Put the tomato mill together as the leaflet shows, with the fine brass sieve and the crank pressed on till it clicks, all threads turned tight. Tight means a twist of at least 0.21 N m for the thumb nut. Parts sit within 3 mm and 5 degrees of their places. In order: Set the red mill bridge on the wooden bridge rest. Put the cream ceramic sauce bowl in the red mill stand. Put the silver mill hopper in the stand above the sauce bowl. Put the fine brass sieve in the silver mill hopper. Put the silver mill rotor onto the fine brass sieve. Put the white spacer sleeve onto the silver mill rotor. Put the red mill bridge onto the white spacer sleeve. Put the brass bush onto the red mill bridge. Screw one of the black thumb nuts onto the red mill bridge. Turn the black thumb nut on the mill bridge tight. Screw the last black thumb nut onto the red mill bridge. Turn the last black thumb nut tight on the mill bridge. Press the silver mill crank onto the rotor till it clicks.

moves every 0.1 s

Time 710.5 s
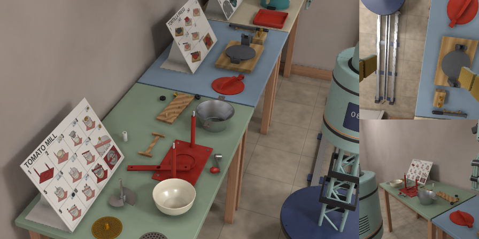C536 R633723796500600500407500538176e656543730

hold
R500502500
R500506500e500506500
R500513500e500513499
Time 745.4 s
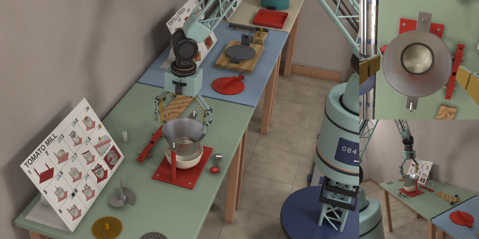C536 R504763609499600500407499536159e584592623

R472474464500500499460
R466486457500500499460
R466493456500500500460
R466500455500500500460
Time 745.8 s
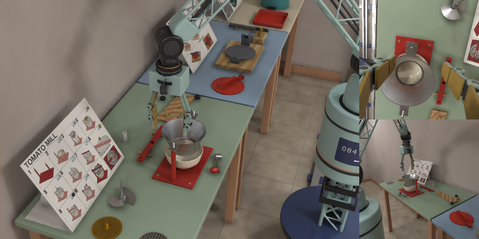C536 R491755593500600501407500536101e581597615

R465506455499500501460
R465512456499500501460
R466515456499500501472
R466518456
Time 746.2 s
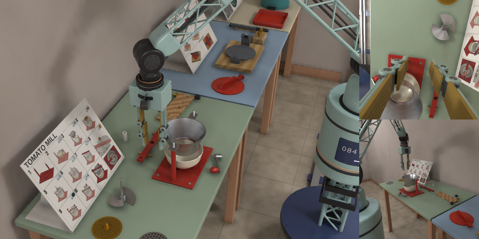C536 R477758575502600501407501536045e570610604

R467519456
R467519457
R467520457
R467520457
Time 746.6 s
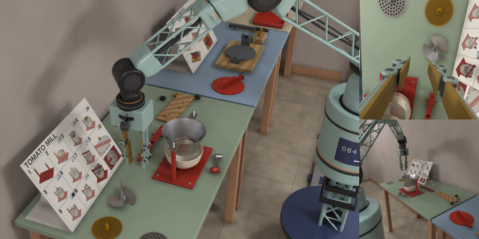C536 R463766558502600501407501536045e560627594

R466519457
R466520457
R467520458
R470522460
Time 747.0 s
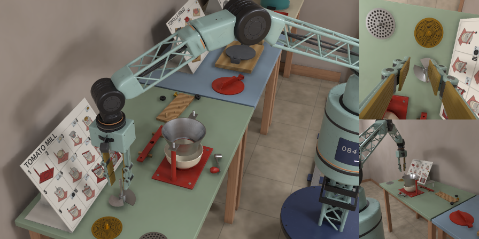C536 R449773541502600501407502536045e550650583

R472524463
R477532471
R484543480
R491543488
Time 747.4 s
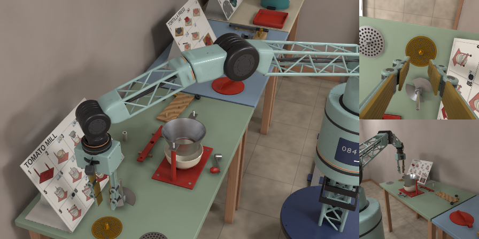C536 R440785529502600501407501536045e543676576

R496534495
R499518498
hold
R499501499
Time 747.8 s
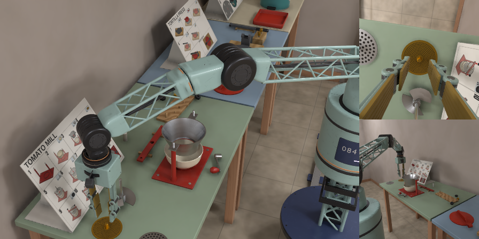C536 R439794527501600501407501536045e542681575

hold
R500502500
R500508500
R500518501
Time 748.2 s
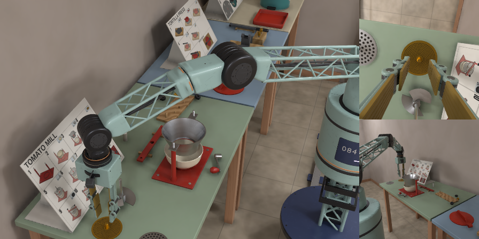C536 R439795527500600500407500536045e542681575

R500526501
R500525500
R499519499
R499516500
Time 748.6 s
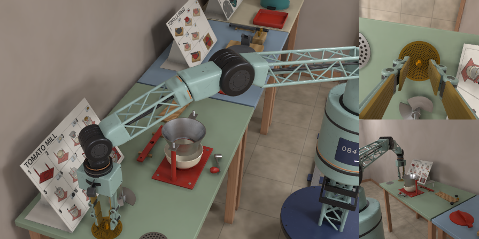C536 R439805527501600500407500536045e541687575

R500510500
hold
hold
hold
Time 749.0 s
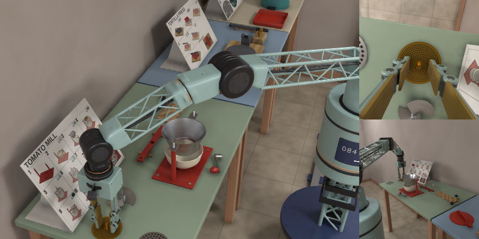C536 R439808527500600500407500536044e541688574

R500500500500500500460
R500500500500500500460
R500500500500500500460
hold
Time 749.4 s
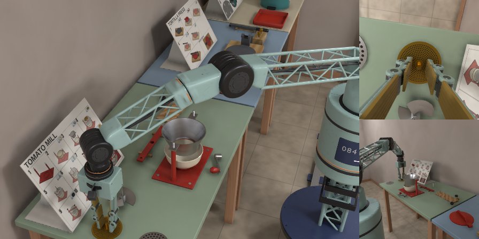C536 R439808528500600500407500536026e541688574

R500500500500500500467
hold
hold
hold
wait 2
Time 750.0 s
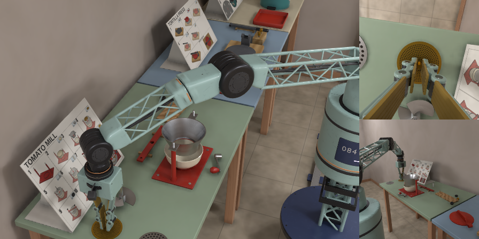C536 R439808528500600500407500536010e541688574

R500490500
R500479501500499500500
R504464505500496500500
R509458511500493500500
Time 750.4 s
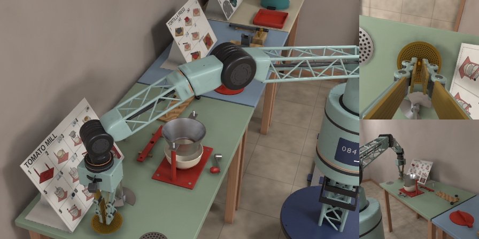C536 R439800528500600500406500534010e542681575

R515454519500491500500
R520455525500491499500
R524460530501491498500
R526461534501491498500
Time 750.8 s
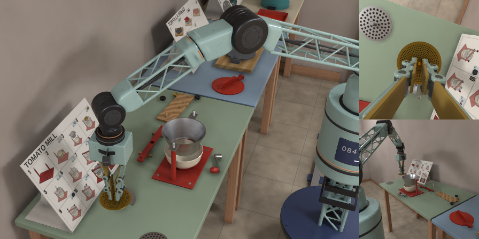C536 R448780539498600499402498520010e549653582

R528465537501491498500
R530469538501491497500
R531474540502491497500
R531476541502491497500
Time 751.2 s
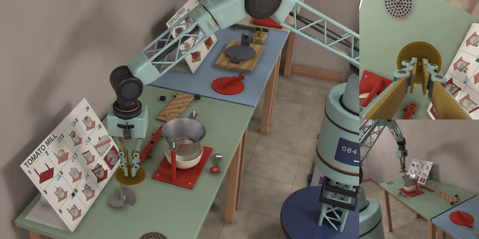C536 R461768556498600499400498506010e559629592

R532477542502491498500
R533477542502491498500
R533479542502491498500
R533481543502490497500
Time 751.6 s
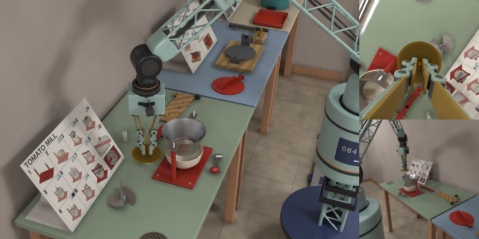C536 R475759573497600499400497493010e570611603

R533485544502491497500
R533488544501491497500
R534493544501491497500
R535497545501491498500
